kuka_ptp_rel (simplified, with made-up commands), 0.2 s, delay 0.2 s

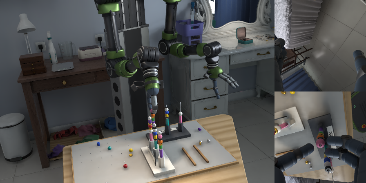R joints 7 -3 120 -16 -80 -158, 482 -298 146, 0 0 -100, -85 52 0, 20, tips 0 -20 130, 12 19 131, -12 15 130. L joints 0 -18 119 -2 -100 -3, 438 224 68, 66 0 -76, -75 6 -65, 126, tips 0 75 145, 12 -74 147, -12 -74 147. Torso joints 641. Base. Camera 1346 -957 670, -77 52 -37, 59 81 -9

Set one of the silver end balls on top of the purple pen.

R: PTP_REL {A1 -0.28, A2 0.94, A3 0.85, A4 0.06, A5 -1.75, A6 -0.48}
R: GRIP(23.0)
